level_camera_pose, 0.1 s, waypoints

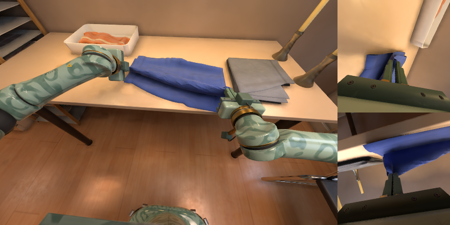R 214 306 302, 7 26 96, -100 -1 8, 2. L -197 331 484, 6 62 78, 3 -79 62, 9. Base. Head 5 55. Camera 389, 0 82 57, 100 0 0
R554577325507526596400499508002 L451583371506562578503421562009 B500500500 E500500

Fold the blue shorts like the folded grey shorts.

R553585322507521597400498508000 L451585370506559580503420559006 B501500500 E501499
